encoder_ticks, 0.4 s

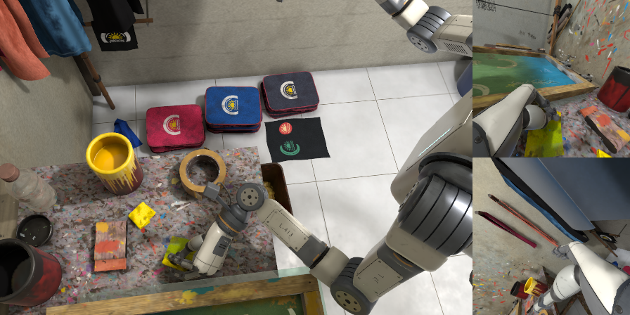R joints 34 29 -11 81 -83 57 -147, 555 -103 1048, -4 100 -9, 99 3 -12, 96, tips 15 -12 123, 21 106 124, 4 106 125, -13 107 122, -28 104 102. L joints -8 14 -3 100 -51 -89 147, 360 419 798, 58 52 -63, 59 -80 -12, 0, tips 11 -50 122, 21 -39 121, 7 -59 130, -10 -43 55, -22 -42 50. Torso joints 574. Camera 208 472 1658, 21 -35 -91, -79 -61 5
2431,2380,1926,2970,1107,2695,379,96,15,-12,123,21,106,124,4,106,125,-13,107,122,-28,104,102,1953,2212,2009,3187,1469,1030,3726,0,11,-50,122,21,-39,121,7,-59,130,-10,-43,55,-22,-42,50,574

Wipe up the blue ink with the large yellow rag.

2431,2380,1926,2971,1107,2695,380,96,15,-12,123,21,106,124,4,106,125,-13,107,122,-28,104,102,1930,2241,2044,3297,1501,989,3647,0,16,-61,118,21,-40,121,5,-40,121,-10,-43,55,-22,-43,50,574
